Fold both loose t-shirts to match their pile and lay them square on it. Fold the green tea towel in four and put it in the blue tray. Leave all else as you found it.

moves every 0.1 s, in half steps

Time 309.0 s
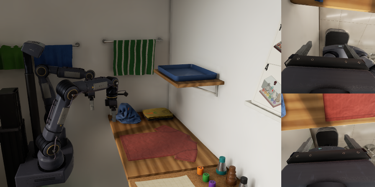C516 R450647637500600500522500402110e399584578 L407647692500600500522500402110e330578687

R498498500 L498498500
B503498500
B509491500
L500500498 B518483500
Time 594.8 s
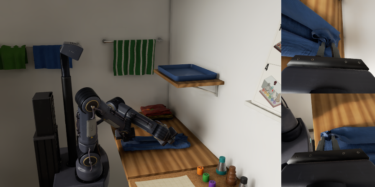C516 R470673616497568573599492512022e435582527 L540670608535554577575435512022e458616606

R498498500
L498498500
hold
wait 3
Le509500511
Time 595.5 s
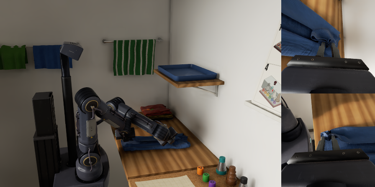C516 R470673616497568573599492512022e435582527 L540670608535554577575435512022e457616605

Le514500518
R498496500500500500503 L498496502500500500503
R499488492500500500503 L493488489
R498478482500500498504 L488482479498500500505
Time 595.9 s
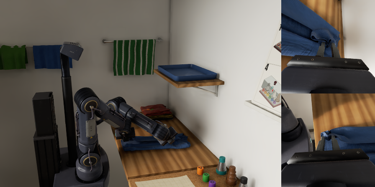C516 R470672615497568573599492512022e433582526 L540670608535554577575435512022e459616607

R499472474498500500500 L484478476498504504500
R501474474496500502500 L485476484495508510500
R502476480494500501500 L488476495490512515500
R504480484490498501500 L492480501488516521500
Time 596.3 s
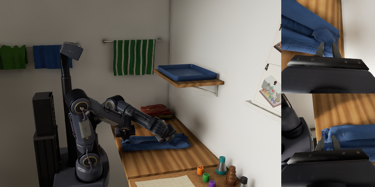C516 R471666609497570572599492512026e424583523 L537664603535559572579440510027e457613609

R503484486490498503500 L491482505488520523500
R503486488490498503503 L493484505487520525500
R503486488490498503500 L493486507485520525500
R503488490490500503500 L495488510486518523503
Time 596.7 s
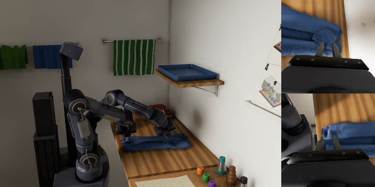C516 R472663606494575566599495514029e422583523 L536661604533572561590456502027e456606617

R503490490490500503500 L493488509487520525500
R505490490490498501500 L493490509487520525500
R505492490490498501500 L493490509486518523500
R505492488490498503500 L493490511486518523500
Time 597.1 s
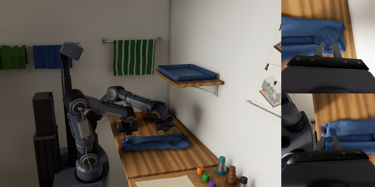C516 R474661604493580560599498515029e423583523 L535659606527583548596473492030e457602625

R505492486490500501500 L491492511490522521500
R508492485490500499500 L491494511492526517500
R508492485490500499500 L489494513495528514500
R512490483490500497503 L488494517497532512500
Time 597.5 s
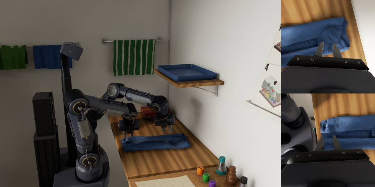C516 R476660600492584554599500515029e423583523 L534658608524589538596485475030e457599632

R516492483490502497500 L488494517497532510500
R518492482490502497500 L488494519495530508500
R520492480490500497500 L488494523497532510500
R522492480490500497500 L486496523497532510503
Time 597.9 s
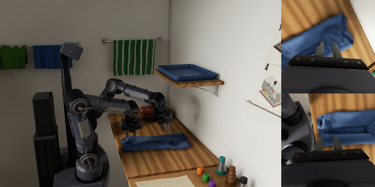C516 R480658596494588548599498515032e423583524 L531657612525592530588491453030e454595641

R524492480490500497500 L485496525497532510500e493488548
R526492480490500497500 L485494527497532510500
R528494479490502495500 L485494527497532510500
R530494477490502497500 L483496528497532510500
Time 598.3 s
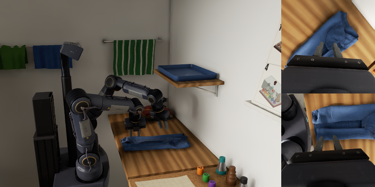C516 R485657592496591542599497514032e426582524 L529656617525594523576495435033e452592651

R530494479490500497500 L483498528495530510500
R532496479490500497500 L483498530495530512500
R532496477490502497500 L485496531497530510500
R530496477492502497500 L485496529497528508500
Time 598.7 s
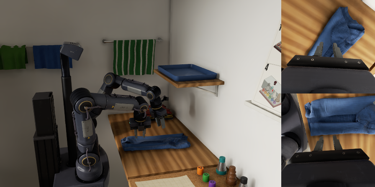C516 R493656587498593536599496514032e430582525 L526656623522596514559498419033e449590660

R524496482494500497500 L485498525497522508500
R517498488494500497500 L488498519499516506500
R509498493 L493500509
hold
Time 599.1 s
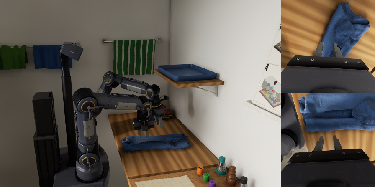C516 R498656583500595531599495514032e432582526 L524656628519598510546500411033e447590664

R498498500 L498498500500500500500
hold
L498498500500502500500
R504498502 L500498502500506500500
R512498503 L502498504500514500500
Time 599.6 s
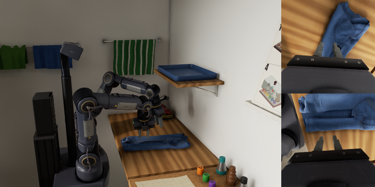C516 R498655583500595531599495514032e433582526 L524656628519598509544500410033e447590664

R520500506498500498500 L503500506500522500500
R525500507 L505500509500528502500
R527500509498502500500 L505500509500530502500
R529500507498502500500 L507500509500532500500
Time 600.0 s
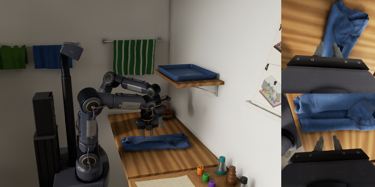C516 R504656585501595530599495513032e438582527 L525656629520598506526500403033e447591667

R531498509498502498500 L509500509502534500500
R531498507498502498500 L509500507502534500500
R531500507 L510502505500534502500
R531500507498500500500 L510502505500534502500
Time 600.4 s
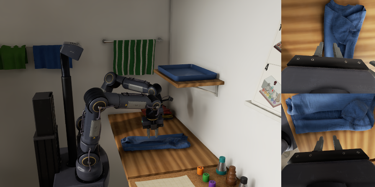C516 R510656586502596529599494512032e445583529 L527656630520598502504501400033e449592670

R533500509496502498500 L512502505500534502500
R533500509 L512502505502534500500
R533500509498502498500 L512502505502534500500
R533500507 L514502505500532500500
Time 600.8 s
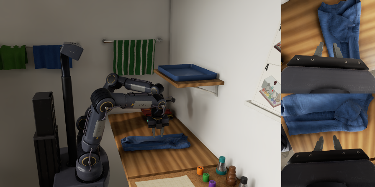C516 R519656588503596527599494511032e452584531 L530657632519598497474502403033e451595672

R533502507498500500500 L514502505500532502500
R533502507498500500500 L514502503500534502500
R533500509498502498500 L514502503500534500500
R533500509496502498500 L514504503500534500500
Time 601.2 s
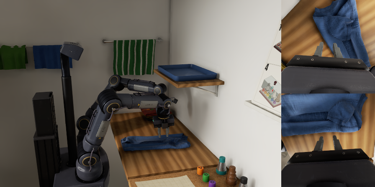C516 R527657590504597526599494511032e459586534 L534658632516598492451501413033e455598674

R533502509 L514504503502534500500e525524509
R535504510498500502500 L516504504500534500500
R535504508498500502500 L518506504500532500500
R537506510496500502500 L520508502500534500500
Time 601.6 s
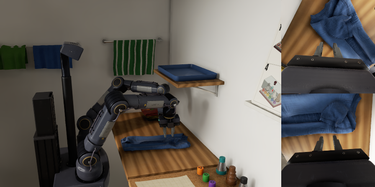C516 R535658592503597524599495511032e466589538 L538659633514598489431501428033e460603675

R535510510 L520508500500534500500
R537512514498500500500 L522508500500534500500
R535510514496500500500 L520510498500534500500
R537512514496500502500 L522510498500534500500
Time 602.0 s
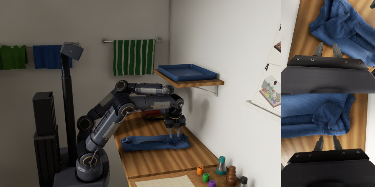C516 R543660594502598521599496511032e474593543 L543662633510598486414501448033e466608674

R537514514498500502500 L524510498500534500500
R537516512498498502500 L524512496500534498500
R535514512 L522512496500532498500
R533514513496500502500 L522510496500530500500
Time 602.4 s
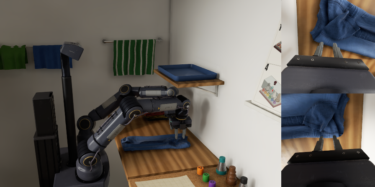C516 R551664597500598519599498512032e482599548 L548664633506598484404501471033e472615670

R527510511 L519508496500524500500
R519508508 L514506497500516500500
R508502503 L506502499500508498500
hold
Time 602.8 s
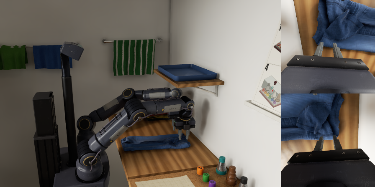C516 R556666599500598518599498511032e487603552 L552666632504598483401501484033e476620666

L496498502500500500500
hold
hold
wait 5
R498504500 L498506500
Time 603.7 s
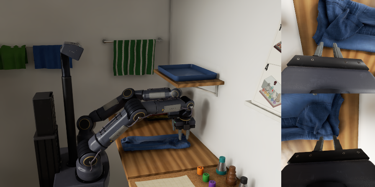C516 R556666599500598518599498511032e487603552 L552666632504598483401501484033e476619666

R498512500 L498514500500502500500
R498522498 L500522502
R498528498500500502500 L502528502500504500500
R498530500 L502530500
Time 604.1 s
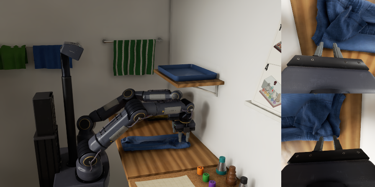C516 R556670599499598517599499511032e487604551 L552671632503598483401501486033e476621667

R498530500 L502530500500504502500
R498524498 L500524502
R498516498500500502500 L500518502
R498508502
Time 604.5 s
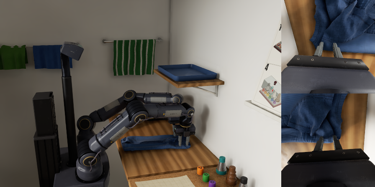C516 R556676598498598517599500511032e489605551 L553676632502599483401500488033e477623667

R498502502
hold
hold
L498500500
R498502500 L498504500
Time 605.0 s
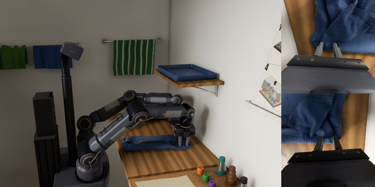C516 R556676599498598517599500511032e489606551 L553676632502599483401500488033e477623667

R498504502 L496506498
R498506502 L498506498
R498506502 L498504500
R498506500 L498506500
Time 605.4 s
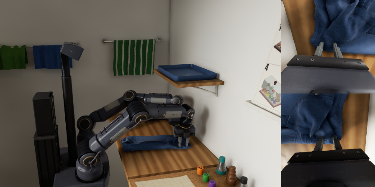C516 R556677599498598517599500511032e489606551 L553678632502599483401500488033e478624667

R498506500500500500493 L498506500500500500492
R498506502
hold
hold
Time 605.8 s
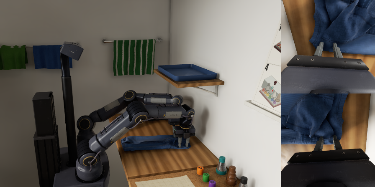C516 R556678599498598517599500511032e489606551 L553678632502599483401500488033e478624667

hold
R496506500
R496506500500500500496 L498506498500502500497
hold
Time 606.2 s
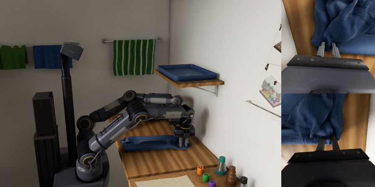C516 R556678599499598518599499511022e489606551 L553678632502599483401500488022e478624667

L498506500500500500500
hold
R496504502500500502495 L498506500500500500494
hold
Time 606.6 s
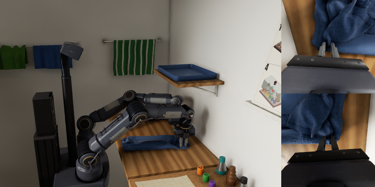C516 R556678599498598518599499511017e489606551 L553678632502599483401500488017e478624667

hold
hold
R498506500500498500495 L498504500500500500495
hold
hold
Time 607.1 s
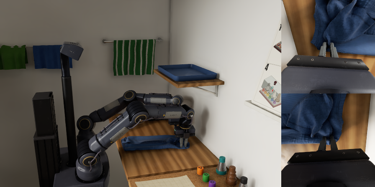C516 R556678599499598518599499512013e489606551 L553678632502599483401500488012e478624667

L498506500
R496504502500500502495 L498506500500500500496
hold
hold
hold
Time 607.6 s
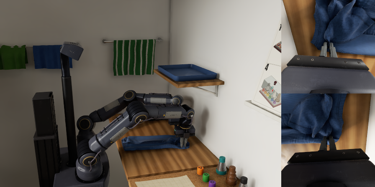C516 R556678599498598517599500512007e489606551 L553678632503598483401501488008e477624668

R498506500500500500497 L498506500500500502497
hold
R498504500500500500503 L498506500500500500503
hold
